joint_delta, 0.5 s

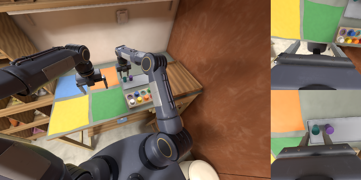R joints -7 60 3 50 -23 74 16, 642 -146 77, -1 0 -100, -1 -100 0, 46. L joints -33 26 -6 89 -16 75 33, 441 67 228, 0 0 -100, 0 -100 0, 110. Torso joints 468. Base. Camera 43 -26 674, 57 -21 -80, -34 -94 0

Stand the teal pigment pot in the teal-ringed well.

R506514497510499475502500
